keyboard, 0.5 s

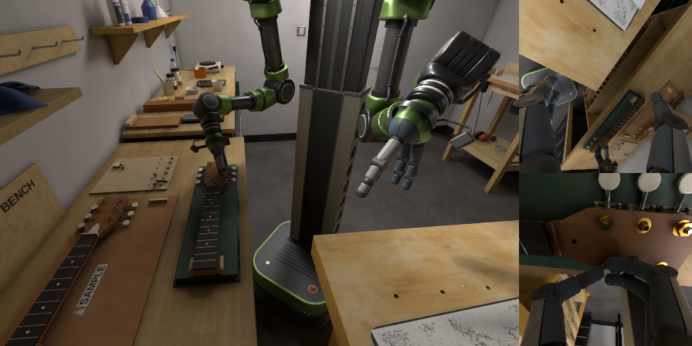R -135 500 748, 15 99 -6, -22 9 97, 1, tips 0 -11 130, 12 9 131, -12 6 130. L 226 283 378, -24 96 -17, -78 -29 -56, 126, tips 0 75 145, 12 -74 147, -12 -74 147. Base. Camera 557, -1 56 83, 100 2 0

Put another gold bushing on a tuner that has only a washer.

R> z13 thumb 0 -5 0 index 0 5 0 middle 0 8 1
